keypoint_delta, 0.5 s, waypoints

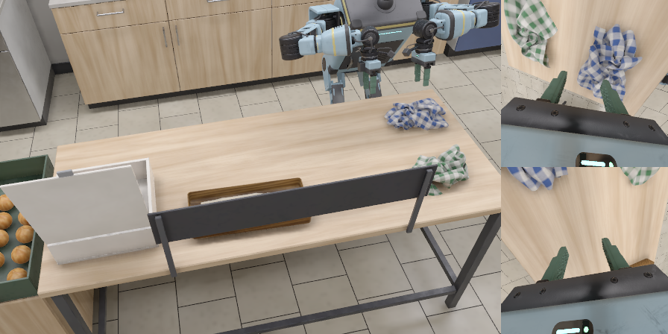R 445 1163 1572, 7 94 -33, 17 -34 -92, 60. L 665 1163 1614, 7 94 -33, -17 34 92, 60. Base. Camera 1386, -2 71 70, 100 3 0

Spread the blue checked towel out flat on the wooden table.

R501500500 L500500500 B495532500
